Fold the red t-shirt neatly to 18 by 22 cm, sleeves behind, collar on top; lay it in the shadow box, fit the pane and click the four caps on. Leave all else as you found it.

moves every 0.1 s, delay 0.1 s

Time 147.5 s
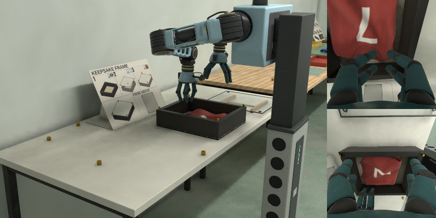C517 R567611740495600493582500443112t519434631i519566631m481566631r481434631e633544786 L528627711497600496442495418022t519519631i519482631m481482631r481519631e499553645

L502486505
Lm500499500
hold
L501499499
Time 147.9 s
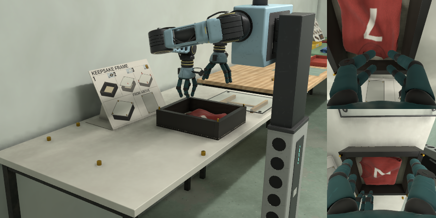C517 R567611740495600493582500443112t519434631i519566631m481566631r481434631e633544786 L528624712500600500443500418023t519520631i519480631m481481631r481520631e498552644

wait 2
L503502501t500513500i500487500m500487500r500513500
L506504504500501501500t500524500i500475500m500475500r500525500
L508506506500502501500t500533500i500466500m500466500r500534500
L509506507500503501500t500533500i500465500m500465500r500535500
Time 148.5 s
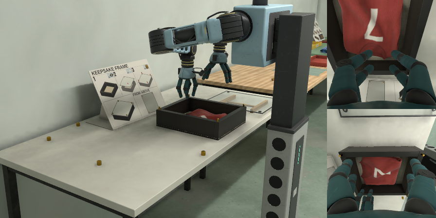C517 R567611740495600493582500443112t519434631i519566631m481566631r481434631e633544786 L529624713500600500442500418056t519537631i519465632m481465632r481535632e499553646

L510506508t500522500i500474499m500474499r500525499
L509506508500503500500t500512500
L510506507t500504500
L509507507500503500500
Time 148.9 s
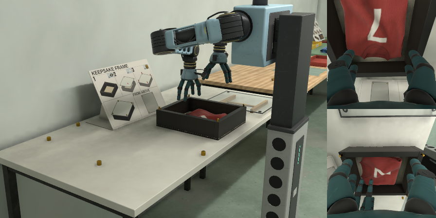C517 R567611740495600493582500443112t519434631i519566631m481566631r481434631e633544786 L532627716500600499440499420112t519565631i519435631m481435631r481564631e501554649

L510507507
L509507507500503501500r500501500
L509506507
L509506507500503500500
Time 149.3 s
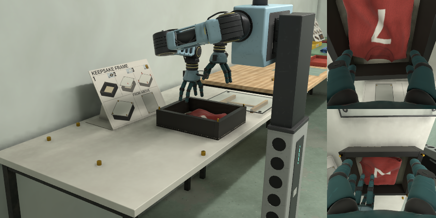C517 R567611740495600493582500443112t519434631i519566631m481566631r481434631e633544786 L535629719499600499438499422112t519566631i519433631m481433631r481566631e504556653

L509506507
L510506507500503500500
L509506508
L510506508500503501500
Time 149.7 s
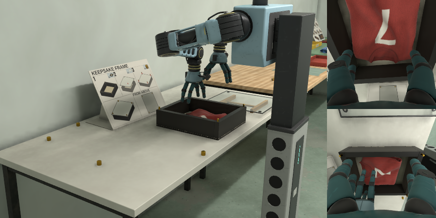C517 R567611740495600493582500443112t519434631i519566631m481566631r481434631e633544786 L538631721499600499436498423112t519566631i519433631m481433631r481566631e506557656

L509507507
L508508506500503501500
L507510505
L507511504500502500500
